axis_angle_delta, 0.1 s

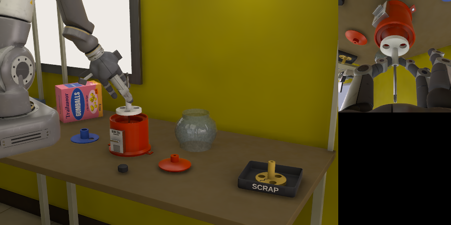R 528 200 197, 53 -14 -84, 30 95 3, 13, tips 0 -18 175, 30 95 177, 0 18 177, -30 96 176. Camera -275 -1084 591, 58 76 -29, 79 -61 -1

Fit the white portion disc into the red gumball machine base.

position: 0.0 0.0 -2.7; rotation: 0.53 -0.49 0.69 0.2; gripper: 0.0; thumb: 0.0 2.0 -0.9; index: 0.0 0.0 0.0; middle: 0.0 -3.2 -1.6; ring: 0.0 0.0 0.0
